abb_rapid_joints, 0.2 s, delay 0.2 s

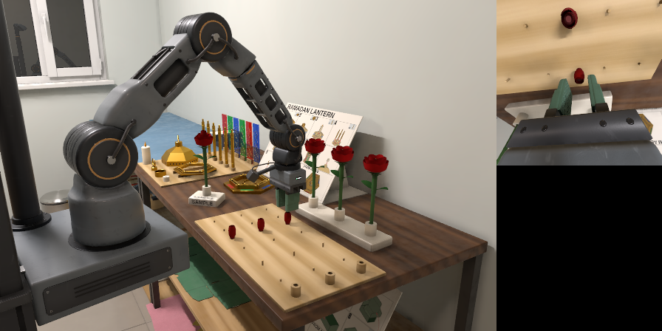R joints 2 42 100 0 38 5, 534 -15 68, 1 0 -100, 12 99 0, 30. Torso joints 586. Base. Camera -167 -760 476, 58 76 -28, 79 -61 -2
MoveAbsJ [1.8,42.0,99.9,-0.1,37.6,5.2], vmax, fine, tool0;
g_MoveTo 29.7;
Set_torso [586.0];
Set_base [0.0,0.0,0.0];

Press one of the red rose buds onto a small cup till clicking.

MoveAbsJ [1.8,42.8,99.7,-0.1,36.9,5.1], vmax, fine, tool0;
g_MoveTo 29.2;
